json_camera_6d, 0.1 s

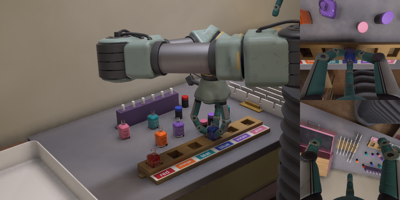R 434 -242 1247, 7 91 41, -91 22 -34, 142, tips 0 -82 147, 71 41 147, -71 41 147. L 170 77 1193, 7 91 41, 42 -40 82, 27, tips 0 22 146, 20 -11 146, -18 -11 145. Base. Camera 616, -6 -91 -41
{"right": {"position": [0.434, -0.242, 1.247], "rotation": [0.401, 0.348, -0.848, -0.914, 0.218, -0.343], "gripper": 0.142, "thumb": [0.000, -0.082, 0.147], "index": [0.071, 0.041, 0.147], "middle": [-0.071, 0.041, 0.147]}, "left": {"position": [0.170, 0.077, 1.193], "rotation": [-0.905, -0.114, 0.409, 0.420, -0.396, 0.817], "gripper": 0.027, "thumb": [0.000, 0.022, 0.146], "index": [0.020, -0.011, 0.146], "middle": [-0.018, -0.011, 0.145]}, "base": [0.000, 0.000, 0.000]}

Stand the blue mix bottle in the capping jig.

{"right": {"position": [0.434, -0.242, 1.247], "rotation": [0.401, 0.349, -0.847, -0.914, 0.218, -0.343], "gripper": 0.142, "thumb": [0.000, -0.082, 0.147], "index": [0.071, 0.041, 0.147], "middle": [-0.071, 0.041, 0.147]}, "left": {"position": [0.171, 0.083, 1.196], "rotation": [-0.905, -0.115, 0.409, 0.419, -0.396, 0.817], "gripper": 0.013, "thumb": [0.000, 0.011, 0.141], "index": [0.006, -0.002, 0.138], "middle": [-0.007, -0.004, 0.139]}, "base": [0.000, 0.000, 0.000]}
